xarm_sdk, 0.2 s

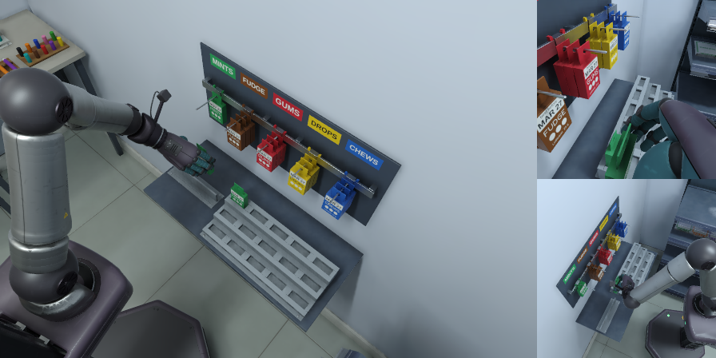R 526 -60 296, 52 -15 -84, -26 -97 1, 53, tips 15 13 124, 21 81 125, 4 81 126, -12 76 122, -28 78 109. Base. Camera 6 -471 1144, 52 20 -83, 42 -91 4
arm.set_servo_cartesian([526.2, -60.5, 295.7, 179.6, -33.0, -14.8])
arm.set_gripper_position(471)
arm.move_thumb(15.5, 13.0, 124.3)
arm.move_index(21.2, 81.2, 125.4)
arm.move_middle(4.5, 81.1, 125.6)
arm.move_ring(-12.5, 75.8, 121.8)
arm.move_little(-27.5, 77.7, 109.0)
base.move(0.0, 0.0, 0.0)

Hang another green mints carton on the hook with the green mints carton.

arm.set_servo_cartesian([567.0, -4.4, 311.1, 179.7, -33.1, -14.8])
arm.set_gripper_position(334)
arm.move_thumb(16.1, 23.0, 123.3)
arm.move_index(21.1, 75.0, 125.1)
arm.move_middle(4.5, 76.9, 125.1)
arm.move_ring(-12.5, 75.6, 121.8)
arm.move_little(-27.4, 77.9, 109.0)
